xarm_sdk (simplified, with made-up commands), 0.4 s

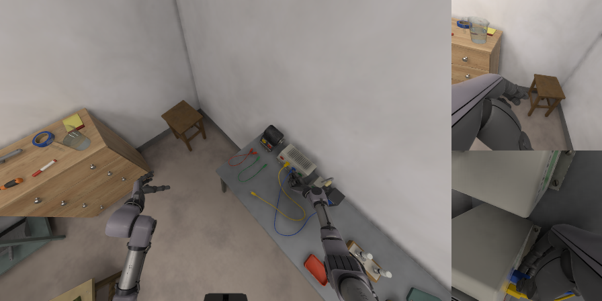R 486 -408 45, 94 35 0, 0 -2 -100, 6, tips 13 34 124, 21 55 125, 5 55 126, -12 43 55, -28 40 51. L 378 301 272, 52 -53 -67, -56 -80 21, 96, tips 15 12 123, 26 -105 124, 5 -106 125, -16 -106 122, -40 -102 103. Base. Head 0 65. Camera 219 1 938, 42 0 -91, 0 -100 0
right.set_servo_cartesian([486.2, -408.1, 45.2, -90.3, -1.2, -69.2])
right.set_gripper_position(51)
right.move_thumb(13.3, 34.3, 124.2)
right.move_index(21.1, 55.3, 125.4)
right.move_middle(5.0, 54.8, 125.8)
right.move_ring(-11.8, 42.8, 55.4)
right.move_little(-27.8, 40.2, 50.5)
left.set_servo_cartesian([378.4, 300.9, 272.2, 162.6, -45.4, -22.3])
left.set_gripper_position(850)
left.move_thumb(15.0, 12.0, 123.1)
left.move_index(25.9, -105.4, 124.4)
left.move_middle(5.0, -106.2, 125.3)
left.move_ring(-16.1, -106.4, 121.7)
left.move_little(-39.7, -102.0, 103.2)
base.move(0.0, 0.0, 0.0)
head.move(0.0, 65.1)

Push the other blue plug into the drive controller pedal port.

right.set_servo_cartesian([485.3, -407.0, 44.1, -89.7, -2.1, -69.4])
right.set_gripper_position(0)
right.move_thumb(20.5, 72.4, 104.7)
right.move_index(19.2, 35.5, 115.7)
right.move_middle(5.0, 37.6, 114.7)
right.move_ring(-11.6, 42.1, 55.9)
right.move_little(-27.4, 39.7, 51.2)
left.set_servo_cartesian([380.8, 298.6, 272.2, 162.5, -45.5, -22.2])
left.move_thumb(15.0, 11.9, 123.1)
head.move(-0.1, 65.1)
